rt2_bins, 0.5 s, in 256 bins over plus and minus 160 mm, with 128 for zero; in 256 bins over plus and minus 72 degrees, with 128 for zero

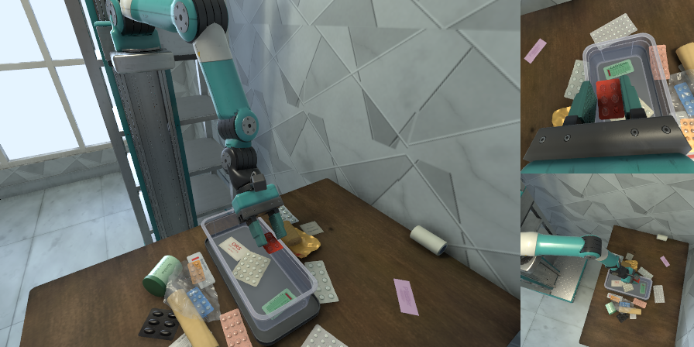R 838 6 128, 78 -1 -62, -1 -100 0, 36. Camera 1190 -208 529, -75 41 -51, 49 87 -1

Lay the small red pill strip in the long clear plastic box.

0 137 109 119 128 128 125 166
